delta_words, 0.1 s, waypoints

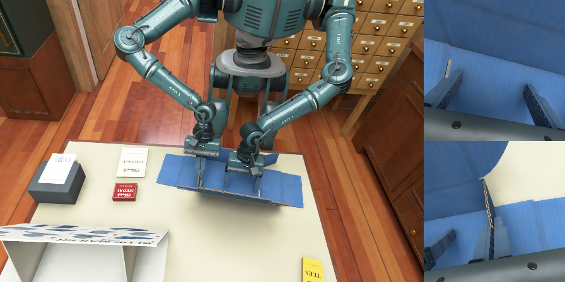R 22 750 537, -2 89 -46, -99 3 12, 2. L 162 792 521, -3 97 -26, -99 0 12, 90. Base. Camera 809, 6 74 67, 100 -8 0

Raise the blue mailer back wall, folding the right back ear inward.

R right 3 down 35 away 21 tipaway 2 tipleft 1 open 1 L right 4 down 14 tipaway 1 ccw 1 close 1 B499500501
